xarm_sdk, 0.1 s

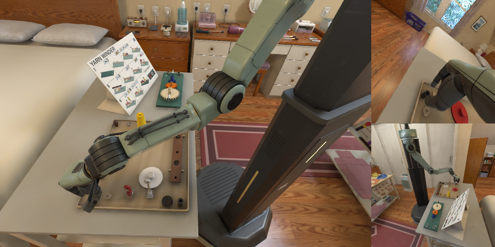R 55 668 63, 0 0 -100, 62 78 0, 17, tips 20 31 149, 21 81 150, 8 53 90, -13 48 80. Base. Camera -282 526 630, 62 -35 -70, -45 -89 5
arm.set_servo_cartesian([55.3, 668.5, 63.0, 179.9, 0.0, 141.5])
arm.set_gripper_position(125)
arm.move_thumb(19.7, 30.8, 149.0)
arm.move_index(20.6, 81.0, 149.6)
arm.move_middle(8.1, 52.7, 89.7)
arm.move_ring(-13.3, 48.1, 80.0)
base.move(0.0, 0.0, 0.0)

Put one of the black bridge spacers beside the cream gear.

arm.set_servo_cartesian([55.3, 667.8, 44.9, 179.7, -0.1, 141.4])
arm.set_gripper_position(128)
arm.move_thumb(19.7, 30.8, 149.2)
arm.move_index(20.5, 81.4, 149.7)
arm.move_middle(7.2, 52.7, 89.3)
arm.move_ring(-13.3, 48.1, 80.2)
base.move(0.0, -0.1, 0.0)
